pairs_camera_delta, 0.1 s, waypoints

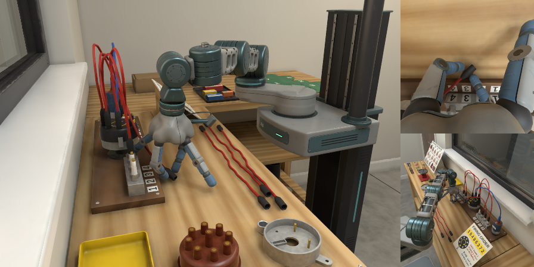R -77 93 872, -6 91 42, -55 32 -77, 23, tips 0 -21 158, 124 0 138, 0 21 157, -124 0 138. Base. Camera 1283, -2 -93 -36

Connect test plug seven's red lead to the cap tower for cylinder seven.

position x=+0 y=+0 z=+1 grip=-11 thumb thumb_x=+0 thumb_y=+7 thumb_z=+0 index index_x=+0 index_y=+0 index_z=+0 middle middle_x=+0 middle_y=-4 middle_z=+0 ring ring_x=+0 ring_y=+0 ring_z=+0 | base forward=+0 left=+0 turn_left=+0.1
